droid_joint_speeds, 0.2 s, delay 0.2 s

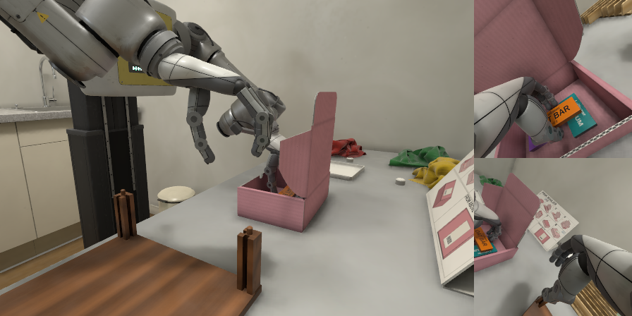R joints 91 83 -126 124 -5 -24 107, 590 -270 953, 19 8 -98, 89 41 21, 55, tips 13 15 134, 25 87 135, 7 86 135, -12 88 132. L joints 46 25 -73 107 13 -88 86, 581 -6 794, 0 0 -100, -100 -1 0, 47, tips 13 -19 134, 26 -82 136, 7 -82 135, -11 -82 131. Torso joints 722. Base. Camera 798 -604 1037, -50 83 -24, 86 51 1

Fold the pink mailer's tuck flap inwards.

[0.00, 0.00, 0.00, 0.00, 0.00, 0.00, 0.00, 0.47, 0.000, 0.000, 0.000, 0.000, 0.000, 0.000, 0.000, 0.000, 0.000, 0.000, 0.000, 0.000, 0.05, 0.04, 0.08, 0.18, 0.04, -0.17, -0.03, 0.50, 0.000, 0.006, 0.000, 0.000, -0.014, 0.000, 0.000, -0.015, 0.000, 0.001, -0.014, 0.000, 0.001, 0.000, 0.000, 0.00]
